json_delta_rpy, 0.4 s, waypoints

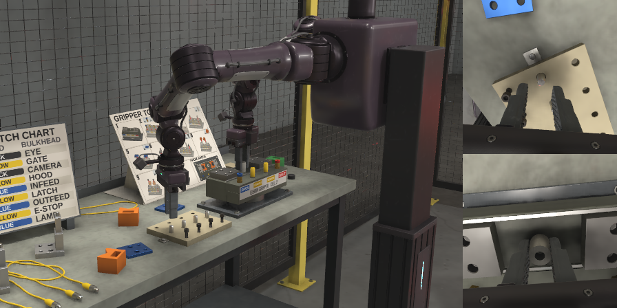R 447 -19 103, 0 0 -100, 0 -100 0, 22. L 395 362 64, 0 0 -100, 87 -49 0, 28. Base. Camera -737 1559 657, 59 -76 -25, -79 -62 1

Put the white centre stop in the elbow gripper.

{"right": {"position": {"x": -0.1, "y": 0.3, "z": -2.5}, "grip": 0.00}, "left": {"position": {"x": 1.3, "y": -1.9, "z": -45.5}, "rotation": {"roll": -0.1, "pitch": 0.0, "yaw": -0.5}}, "base": {"forward": -0.2, "left": 0.0, "turn_left": 0.0}}
